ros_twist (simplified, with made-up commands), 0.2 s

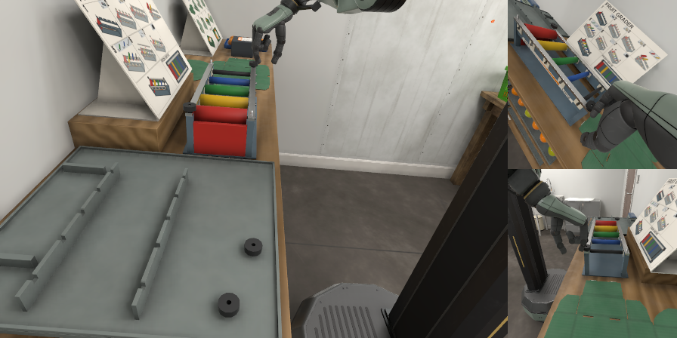R 423 -562 997, 0 -1 -100, 94 33 0, 22, tips 19 27 149, 20 84 150, 8 52 89, -13 49 80. Base. Camera 485 516 1268, -4 -83 -55, -100 0 8

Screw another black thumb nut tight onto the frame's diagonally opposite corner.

twist: {linear: {x: -0.015, y: 0.084, z: 0.003}, angular: {x: 0.00, y: 0.00, z: 0.00}}
gripper: {position: 0.022}
thumb: {thumb_x: 0.000, thumb_y: 0.000, thumb_z: 0.000}
index: {index_x: 0.000, index_y: 0.000, index_z: 0.000}
middle: {middle_x: 0.000, middle_y: 0.000, middle_z: 0.000}
ring: {ring_x: 0.000, ring_y: 0.000, ring_z: 0.000}
cmd_vel: {linear: {x: 0.000, y: 0.000}, angular: {z: 0.00}}
